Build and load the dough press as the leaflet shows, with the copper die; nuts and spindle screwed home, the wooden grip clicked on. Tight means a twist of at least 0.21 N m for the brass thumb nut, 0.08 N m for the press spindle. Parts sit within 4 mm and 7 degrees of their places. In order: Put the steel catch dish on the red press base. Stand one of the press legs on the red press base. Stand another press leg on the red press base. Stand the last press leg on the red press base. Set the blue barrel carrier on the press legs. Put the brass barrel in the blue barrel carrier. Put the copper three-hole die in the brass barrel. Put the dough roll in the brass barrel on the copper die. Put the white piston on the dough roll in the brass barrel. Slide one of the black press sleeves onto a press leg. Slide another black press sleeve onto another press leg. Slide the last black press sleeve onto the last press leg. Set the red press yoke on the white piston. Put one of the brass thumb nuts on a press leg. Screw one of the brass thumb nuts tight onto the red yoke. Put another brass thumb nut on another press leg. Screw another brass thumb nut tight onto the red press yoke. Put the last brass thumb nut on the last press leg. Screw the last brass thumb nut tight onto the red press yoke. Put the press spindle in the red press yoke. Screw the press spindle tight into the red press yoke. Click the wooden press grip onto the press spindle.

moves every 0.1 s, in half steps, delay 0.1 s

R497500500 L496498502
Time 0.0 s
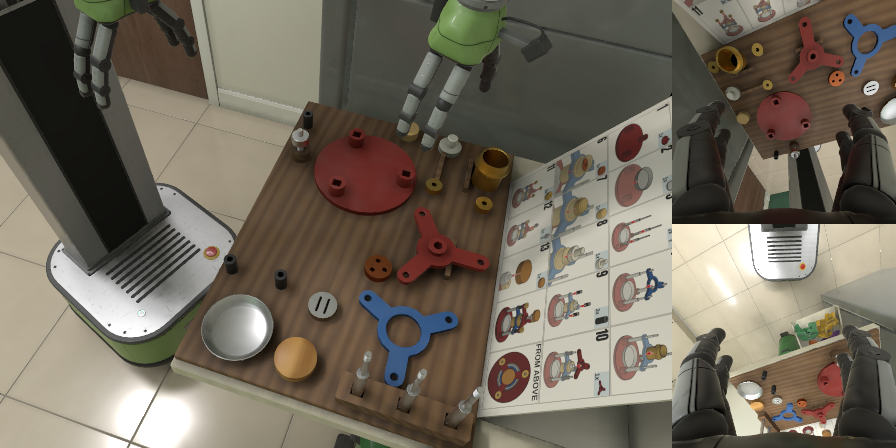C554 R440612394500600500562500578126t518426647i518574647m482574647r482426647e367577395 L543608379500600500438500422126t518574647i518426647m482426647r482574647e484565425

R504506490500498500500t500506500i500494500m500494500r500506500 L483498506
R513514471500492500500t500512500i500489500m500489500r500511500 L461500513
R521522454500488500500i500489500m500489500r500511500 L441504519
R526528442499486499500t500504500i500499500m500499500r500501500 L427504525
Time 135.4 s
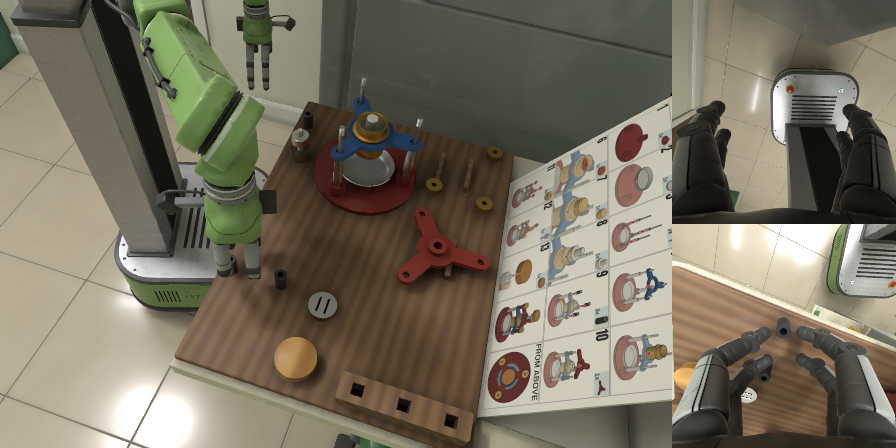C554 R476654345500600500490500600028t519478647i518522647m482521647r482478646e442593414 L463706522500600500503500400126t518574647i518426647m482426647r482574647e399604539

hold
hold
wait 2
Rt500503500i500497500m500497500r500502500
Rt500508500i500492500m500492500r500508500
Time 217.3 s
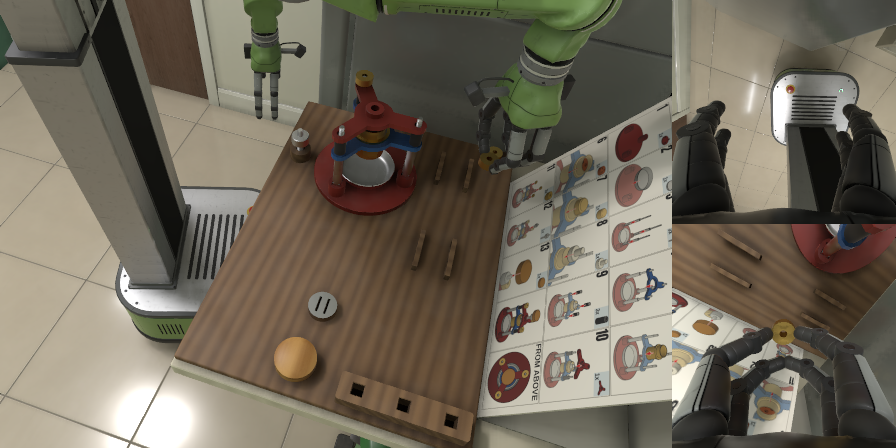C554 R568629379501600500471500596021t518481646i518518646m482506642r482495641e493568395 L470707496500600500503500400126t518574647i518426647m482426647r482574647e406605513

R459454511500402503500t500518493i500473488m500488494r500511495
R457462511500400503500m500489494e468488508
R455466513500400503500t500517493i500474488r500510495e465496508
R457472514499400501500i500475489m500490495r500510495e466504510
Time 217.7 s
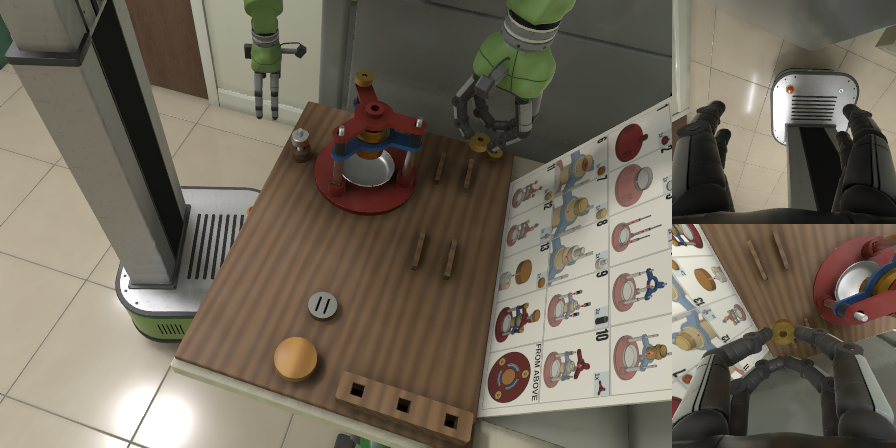C554 R560620381501600500417501556022t518481646i518518646m482506642r482495642e485565397 L471707496500600500503500400126t518574647i518426647m482426647r482574647e406605513

R458474513499398501500m500491495r500509495e468510508
R455480513500396503500t500516494e469524507 Le497502500
R455482513500396503500e470524505
R457486511501396501500e469522507 Le500500500
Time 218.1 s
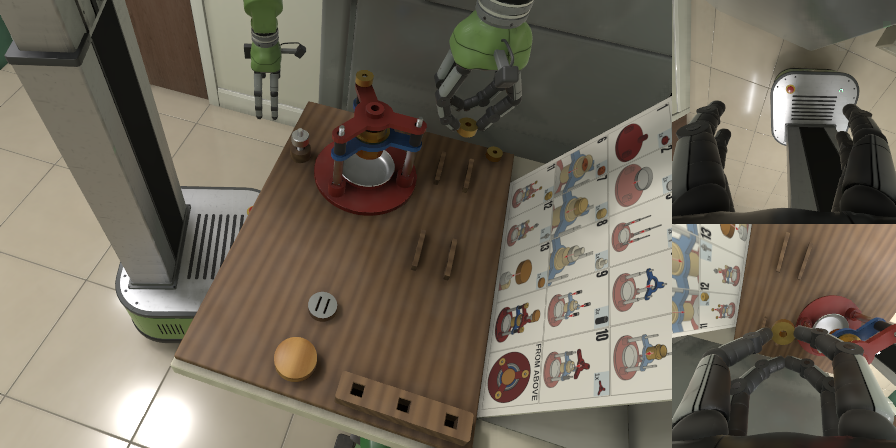C554 R551615384500600500401500487022t518481646i518518646m482506642r482495641e478567399 L470707496500600500503500400126t518574647i518426647m482426647r482574647e406605513

R457490511501398501500e469520507
R455494513500398503500e468518508 Le499500501
R455498513499396501500e465518508 Le500498500
R457500514500398500500i499476490r500508496e465514508
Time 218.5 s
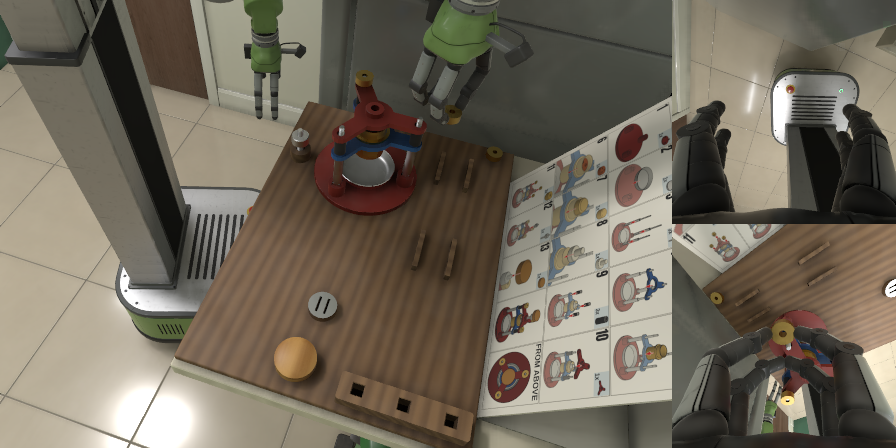C554 R543614386500600500435500424022t518480646i518518646m482506642r482495641e471572400 L471707496500600500503500400126t518574647i518426647m482426647r482574647e406605513

R458506513501402501500e463508507
R464508510500418503500e470506505
R473508505499440501500e479504505
R483506503499464501500e487502502
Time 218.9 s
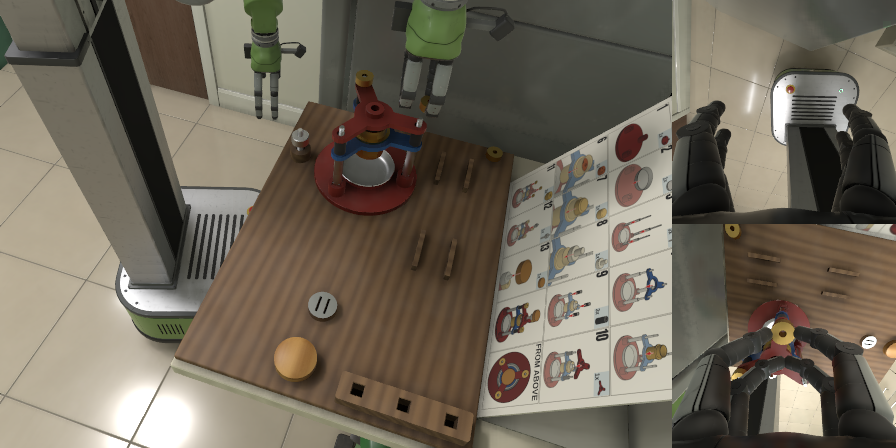C554 R535615389500600500497500400022t518480646i518518646m482506642r482495641e462575402 L470707496500600500503500400126t518574647i518426647m482426647r482574647e406605513

hold
hold
hold
hold
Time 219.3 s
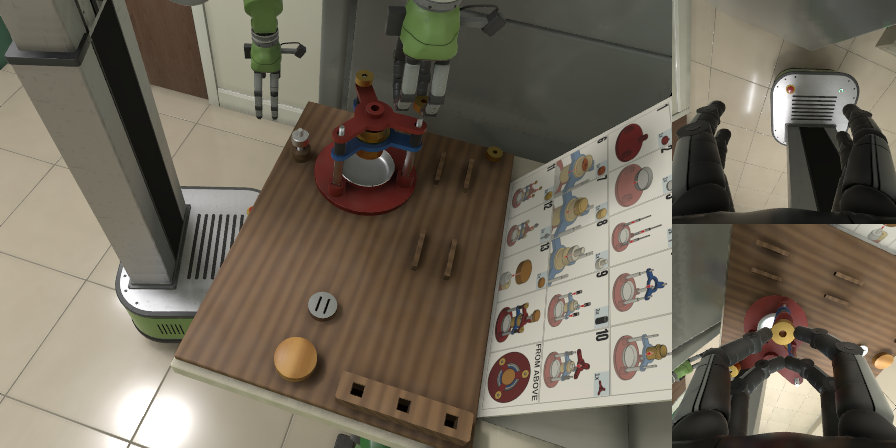C554 R534616389500600499504499400022t518480646i518518646m482506642r482495641e461575402 L470707496500600500503500400126t518574647i518426647m482426647r482574647e406605513

R499508501501508499500
R499516501501516499500
R497518500500514500500
R499516501
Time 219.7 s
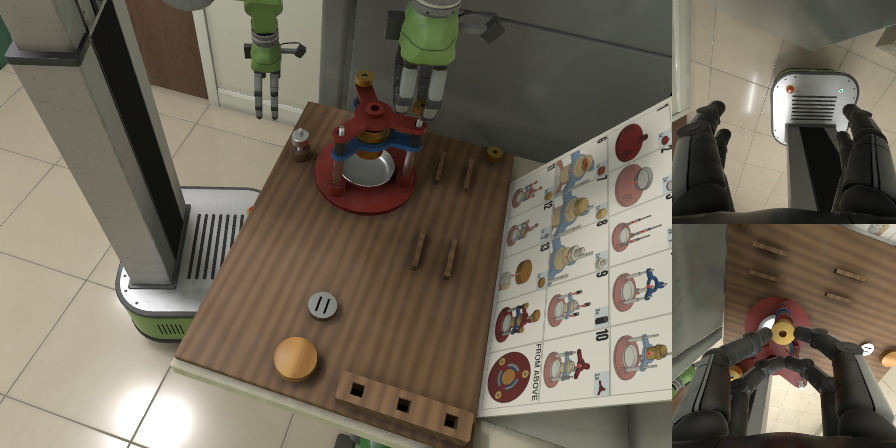C554 R534618389500600500497500400022t518480646i518518646m482506642r482495641e461576402 L470707496500600500503500400126t518574647i518426647m482426647r482574647e406605513

R499516501500502500500
R499514501
R497510500
Ri499476490m500491496
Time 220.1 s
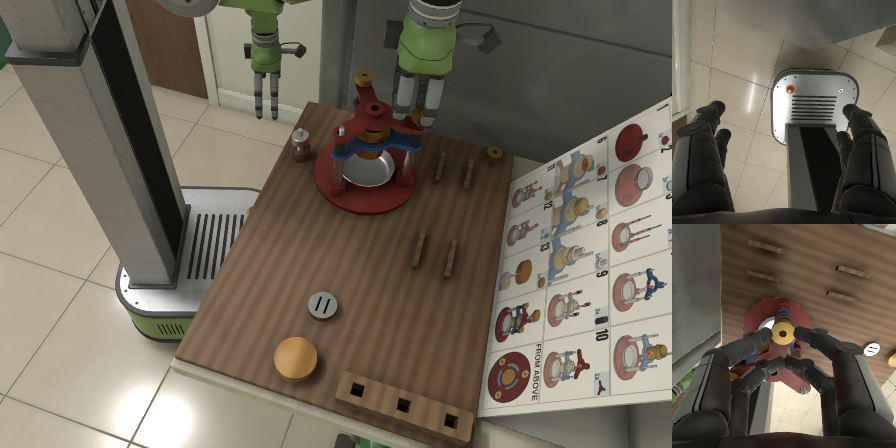C554 R534621389500600500495500400022t518481646i518518646m482506642r482495641e461579402 L470707496500600500503500400126t518574647i518426647m482426647r482574647e406605513

R497500500t501516494i499476490
Ri499476490
R499500501500506500500i499477490
R499500504500532500500i499477490
R500500511500564500500i499477490
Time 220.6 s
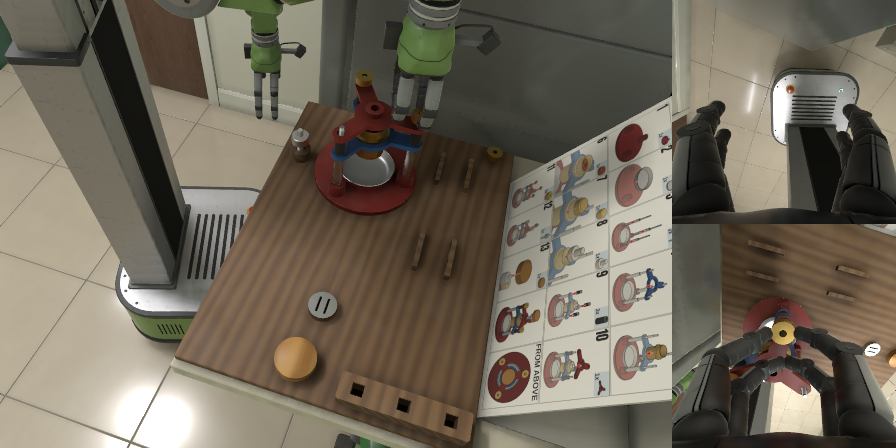C554 R534621389500600500494500400022t519481646i518518646m482506642r482495641e461579402 L470707496500600500503500400126t518574647i518426647m482426647r482574647e406605513

R503500514500594500500i499477490m500492496e506508503
R508500515500614500500i499477490e509500503
R512500514500622500500e511498502
R515500511500624500500e513498501
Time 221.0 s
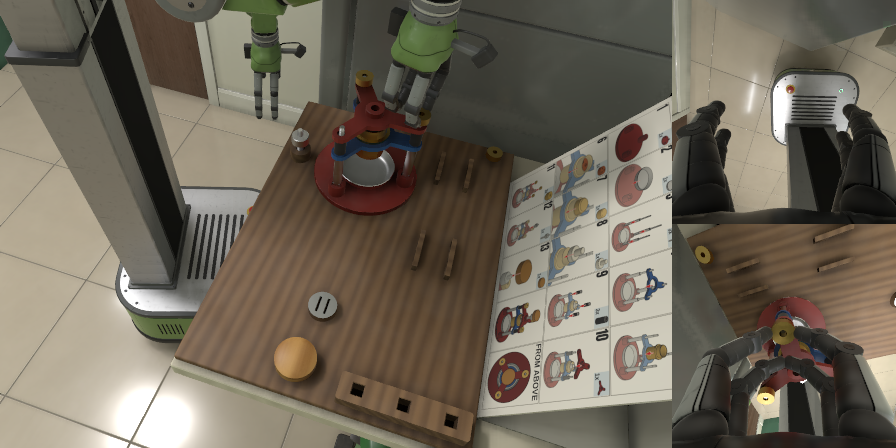C554 R535621392500600500438500422022t519481646i518518646m482506642r482495641e462580403 L470707496500600500503500400126t518574647i518426647m482426647r482574647e406605513

R516500507500624500500e516498501
R517500502500626500500e517500499
R517500499500626500500e518506498 Le499500501
R517500494500624500500e518502498
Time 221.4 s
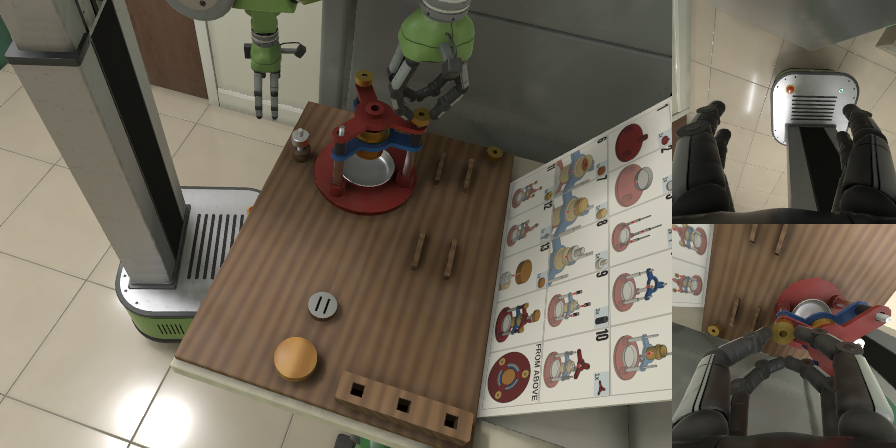C554 R538621394500600500400500499022t519481646i518518646m482506642r482495641e465580403 L470707496500600500503500400126t518574647i518426647m482426647r482574647e406605513

R515500490500624500500e517500497
R512500487500624500500e514500497
R509500484500624500500e513504495 Le499500501
R505500483500624500500e508500494
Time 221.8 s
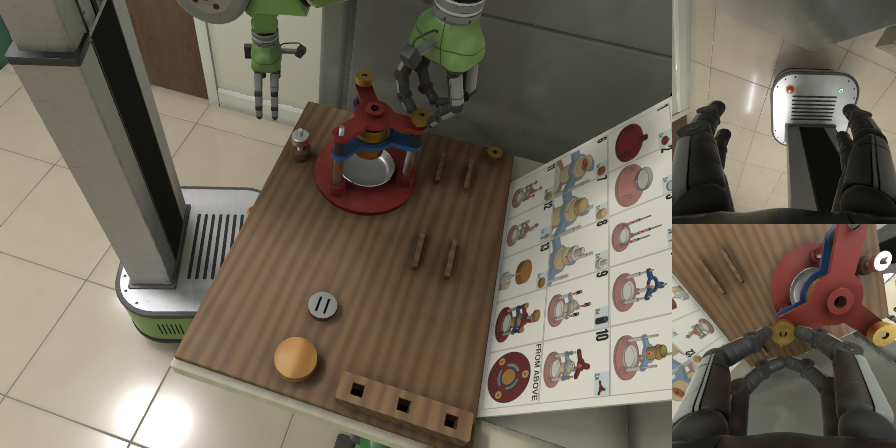C554 R542621392500600500445500583022t519481646i518518646m482506642r482495641e470581402 L471707496500600500503500400126t518574647i518426647m482426647r482574647e406605513

R501500482500626500500e503500494
R496500480500624500500e498502496
R492500482500624500500e496502496
R488500483500624500500e491502497
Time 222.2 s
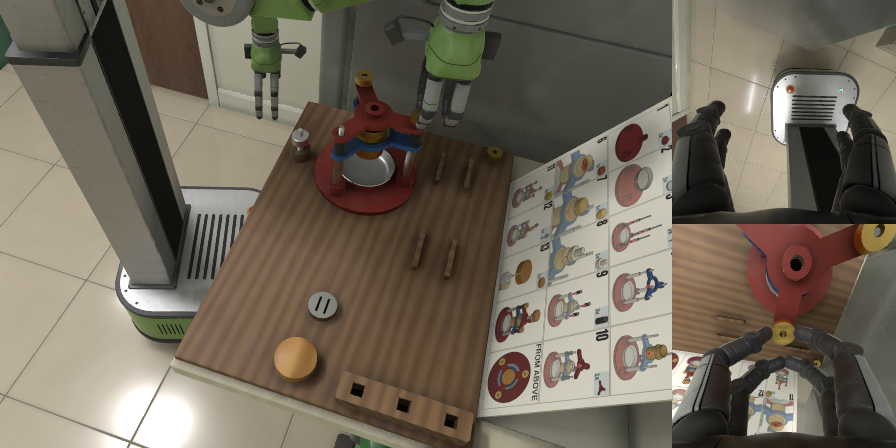C554 R543621388500600500520500598022t519481646i518518646m482506642r482495641e470580401 L471707496500600500503500400126t518574647i518426647m482426647r482574647e406605513

R485500486500626500500e487504499
R483500489499624499500e486504501
R480500492500624500500e483502501
R479500497500624500500e482502502
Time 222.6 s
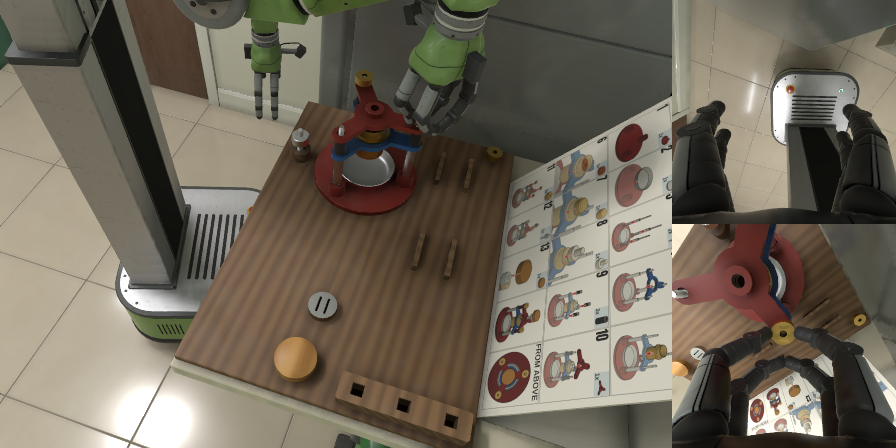C554 R541621385500600500589500546022t519481646i518518646m482506642r482495641e468581400 L471707496500600500503500400126t518574647i518426647m482426647r482574647e406605513

R477500501500624500500e482504502
R479500505500624500500e482506505
R481500509500624500500e485512505
R483500512500616500500t500515494i500478491r500507497
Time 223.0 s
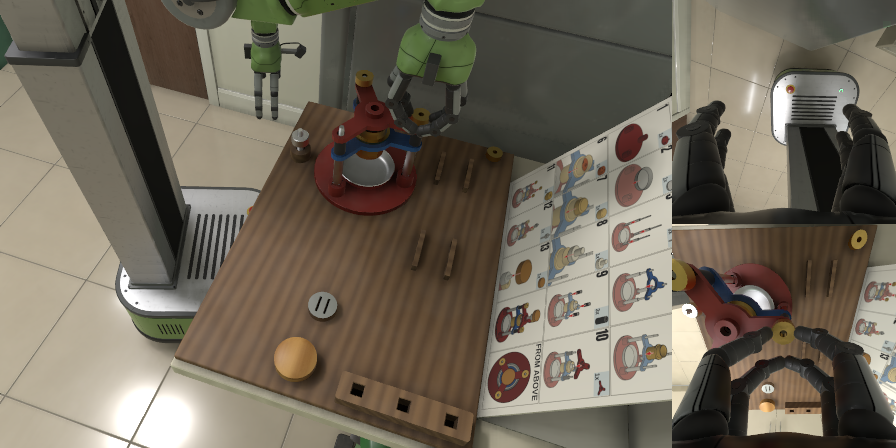C554 R537621385500600500592500461022t519481646i518519646m482506642r482495641e465581400 L470707496500600500503500400126t518574647i518426647m482426647r482574647e406605513

R489500509500576500500
R496500504500530500500
hold
hold
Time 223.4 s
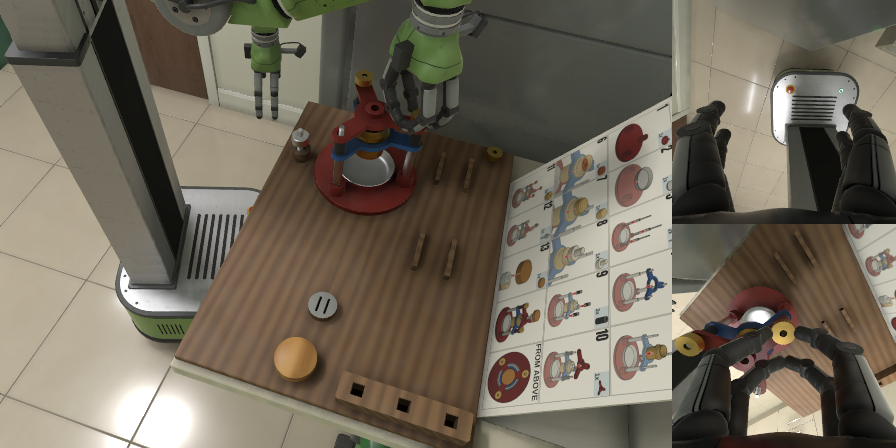C554 R535622386500600500557500418022t519481646i518519646m482506642r482494642e463584401 L471707496500600500503500400126t518574647i518426647m482426647r482574647e406605513

R499500499500492500500t500511496i500483493m500494497r500505497
R499500499500484500500t500504499i500494498m500498499r500502499
R501500496500466500500t500499500i500501500m500501500r500499500
R505500494500444500500i500501500r500499500
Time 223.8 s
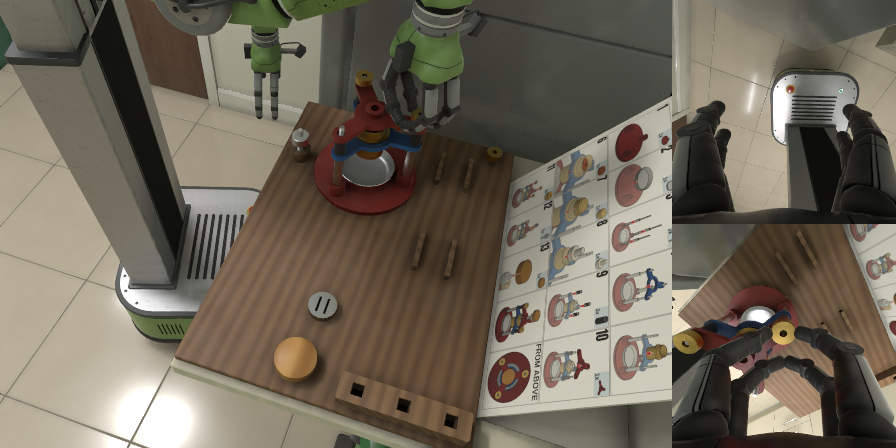C554 R535622386500600500561500421023t519481646i518519646m482506642r482494642e464584401 L470707496500600500503500400126t518574647i518426647m482426647r482574647e406605513

R510500493500414500500t500498500i500501500m500502500r500498500
R514500494500390500500t500498500i500501500m500502500r500498500
R517498497499378499500t500496500i500502500m500503500r500497500
R517498499499376499500t500498500i500502500e508470500 Le500498500
